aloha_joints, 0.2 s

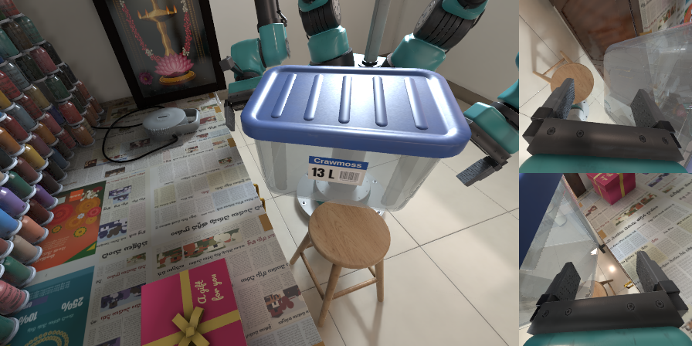R joints -10 40 119 -18 -32 -1, 687 -99 941, 74 48 -46, 45 -87 -19, 90. L joints 12 30 104 38 26 -36, 614 318 928, 45 -47 -76, 8 -82 56, 91. Camera 1108 238 1283, -57 -44 -70, -55 83 -8
[0.208, 0.522, 1.818, 0.661, 0.462, -0.622, 0.96, -0.175, 0.693, 2.076, -0.308, -0.563, -0.015, 0.96]

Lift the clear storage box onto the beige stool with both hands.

[0.285, 0.517, 1.862, 0.745, 0.487, -0.805, 1.00, -0.263, 0.721, 2.158, -0.117, -0.664, -0.114, 1.00]
